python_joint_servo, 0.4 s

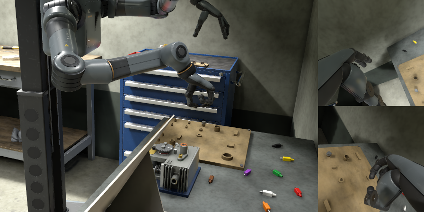R joints 20 58 -30 116 39 -65 30, 580 -248 131, 2 -7 -100, 96 28 0, 7, tips 17 30 108, 25 63 109, 6 44 75, -13 40 67. L joints 80 39 -57 104 55 -95 74, 606 -12 362, 0 0 -100, -100 0 0, 96, tips 17 13 122, 29 -106 123, 6 -107 125, -18 -107 121. Torso joints 746. Base. Camera 523 -1417 522, -7 95 -32, 99 9 4
right.servo_j([0.343, 1.011, -0.521, 2.030, 0.678, -1.137, 0.519])
right.gripper.move(0.007)
right.move_thumb(0.017, 0.030, 0.108)
right.move_index(0.025, 0.063, 0.109)
right.move_middle(0.006, 0.044, 0.075)
right.move_ring(-0.013, 0.040, 0.067)
left.servo_j([1.405, 0.682, -0.993, 1.809, 0.955, -1.659, 1.285])
left.gripper.move(0.096)
left.move_thumb(0.017, 0.013, 0.122)
left.move_index(0.029, -0.106, 0.123)
left.move_middle(0.006, -0.107, 0.125)
left.move_ring(-0.018, -0.107, 0.121)
torso.move(0.746)
base.move(0.000, 0.000, 0.000)

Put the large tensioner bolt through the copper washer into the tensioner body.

right.servo_j([0.506, 0.842, -0.718, 1.932, 0.587, -1.141, 0.487])
right.move_index(0.025, 0.064, 0.109)
left.servo_j([1.406, 0.682, -0.992, 1.808, 0.956, -1.659, 1.285])
